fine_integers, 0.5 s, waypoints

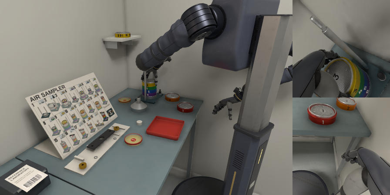R 150 -201 -13, -7 37 -93, 100 -3 -8, 96, tips 15 -12 123, 21 106 124, 4 106 125, -13 107 122, -28 104 102. L 620 -4 125, 0 1 -100, -100 -4 0, 96, tips 15 4 124, 21 -110 121, 4 -113 122, -13 -110 121, -28 -104 102. Camera -404 827 572, 73 -56 -40, -61 -79 -1
15011,-20123,-1278,-20227,-19410,-3020,9600,1495,-1206,12306,2111,10570,12422,395,10637,12531,-1254,10673,12161,-2815,10438,10221,61962,-383,12479,-22594,21725,115,9600,1501,388,12407,2104,-10970,12148,397,-11256,12160,-1272,-11024,12079,-2829,-10398,10240

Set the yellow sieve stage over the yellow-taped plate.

14988,-20154,-1291,-20218,-19423,-3083,9600,1492,-1200,12307,2112,10562,12425,393,10631,12533,-1256,10666,12164,-2816,10434,10224,62072,-382,12302,-22588,21711,106,9600,1503,889,12382,2107,-11469,11817,379,-11738,11851,-1283,-11521,11784,-2827,-10877,9900
